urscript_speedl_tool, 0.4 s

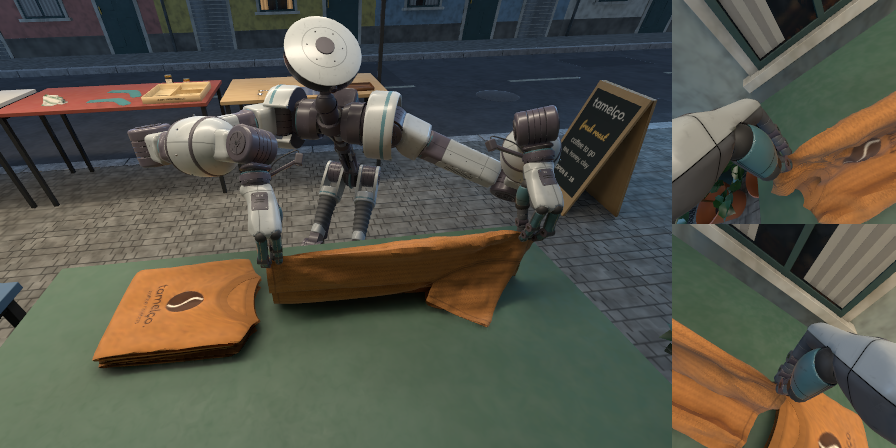R -150 498 543, 0 100 -1, 13 -1 -99, 0, tips 20 47 154, 30 59 154, 5 61 154. L 453 495 618, 1 100 0, -12 1 99, 0, tips 20 -45 153, 28 -65 155, 6 -64 154. Base. Camera 690, -1 60 80, 100 2 0

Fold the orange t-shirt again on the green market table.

speedl(in_tool([-0.001, -0.033, -0.032, 0.00, 0.00, 0.00]), a=5) # right
rq_move(255) # right
set_thumb([0.000, 0.000, 0.000]) # right
set_index([0.000, 0.000, 0.000]) # right
set_middle([0.000, 0.000, 0.000]) # right
speedl(in_tool([0.001, 0.033, -0.030, 0.00, 0.00, 0.00]), a=5) # left
rq_move(255) # left
set_thumb([0.000, 0.000, 0.000]) # left
set_index([0.000, 0.000, 0.000]) # left
set_middle([0.000, 0.000, 0.000]) # left
set_base([0.000, 0.000, 0.000])
